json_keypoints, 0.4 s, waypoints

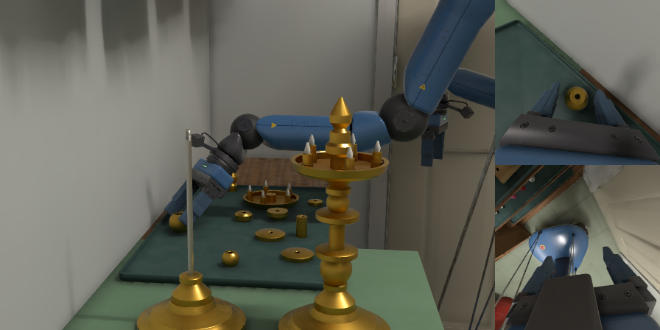R 272 -215 843, 0 0 -100, 0 -100 0, 94. L 601 489 823, 38 60 -71, 84 -54 0, 66. Base. Camera -180 1589 1230, 48 -85 -22, -87 -49 0
{"right": {"points": [271.9, -215.3, 962.7, 271.9, -158.3, 842.7, 271.9, -272.3, 842.7]}, "left": {"points": [555.7, 417.0, 907.4, 637.5, 465.7, 822.6, 565.0, 511.7, 822.6]}, "base": [0.0, 0.0, 0.000]}

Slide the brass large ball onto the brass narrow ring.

{"right": {"points": [271.9, -215.3, 962.4, 271.9, -158.3, 842.4, 271.9, -272.3, 842.4]}, "left": {"points": [556.2, 416.6, 895.3, 637.6, 465.9, 810.6, 564.9, 511.5, 810.7]}, "base": [0.1, -0.1, 0.000]}
